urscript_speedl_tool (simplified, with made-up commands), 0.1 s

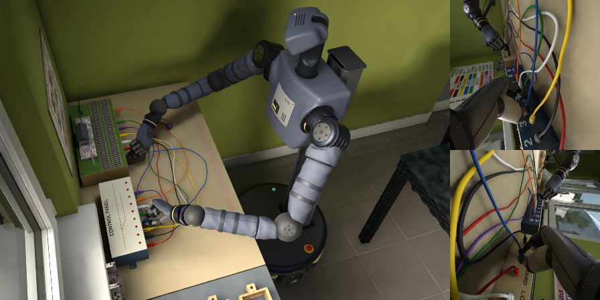R -319 1367 1140, -76 57 -30, 32 -7 -94, 0, tips 17 38 123, 16 57 125, 7 45 63, -10 42 56, -22 42 51. L -215 1369 830, -77 58 -26, 31 -1 -95, 0, tips 15 -38 123, 17 -57 125, 7 -45 63, -10 -42 56, -22 -42 51. Base. Camera 1413, 4 76 65, 100 -5 0

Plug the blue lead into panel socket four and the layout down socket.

right: speedl(in_tool([0.000, 0.000, 0.000, 0.00, 0.00, 0.00]), a=5)
right: rq_move(255)
right: set_thumb([0.000, 0.000, 0.000])
right: set_index([0.000, 0.000, 0.000])
right: set_middle([0.000, 0.000, 0.000])
right: set_ring([0.000, 0.000, 0.000])
right: set_little([0.000, 0.000, 0.000])
left: speedl(in_tool([0.000, -0.007, -0.001, 0.00, 0.00, 0.00]), a=5)
left: rq_move(255)
left: set_thumb([0.000, 0.000, 0.000])
left: set_index([0.000, 0.000, 0.000])
left: set_middle([0.000, 0.000, 0.000])
left: set_ring([0.000, 0.000, 0.000])
left: set_little([0.000, 0.000, 0.000])
set_base([0.000, 0.000, 0.00])
